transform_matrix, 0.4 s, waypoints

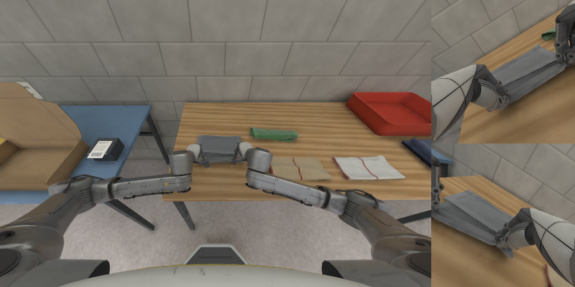R 564 -111 40, 14 14 -98, 99 1 15, 0, tips 17 45 136, 28 58 137, 3 56 137, -11 51 131. L 553 74 39, 14 -15 -98, -99 2 -15, 0, tips 18 -47 133, 25 -53 136, 8 -58 136, -12 -52 131. Base. Head 0 49. Camera 133 0 644, 66 0 -75, 0 -100 0
right matrix: -0.031 0.989 0.144 0.564 0.990 0.010 0.142 -0.111 0.139 0.147 -0.979 0.040; gripper: 0.000; thumb: 0.017 0.045 0.136; index: 0.028 0.058 0.137; middle: 0.003 0.056 0.137; ring: -0.011 0.051 0.131
left matrix: -0.039 -0.989 0.142 0.553 -0.989 0.018 -0.147 0.074 0.143 -0.147 -0.979 0.039; gripper: 0.000; thumb: 0.018 -0.047 0.133; index: 0.025 -0.053 0.136; middle: 0.008 -0.058 0.136; ring: -0.012 -0.052 0.131
base: 0.000 0.000 0.000
head: 0.001 0.848

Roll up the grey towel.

right matrix: -0.031 0.997 0.070 0.572 0.990 0.021 0.142 -0.112 0.140 0.074 -0.987 0.064; thumb: 0.022 0.086 0.116; index: 0.020 0.035 0.126; middle: 0.006 0.042 0.130
left matrix: -0.040 -0.997 0.068 0.565 -0.990 0.030 -0.140 0.075 0.138 -0.073 -0.988 0.064; thumb: 0.022 -0.077 0.117; index: 0.020 -0.033 0.125; middle: 0.006 -0.044 0.129
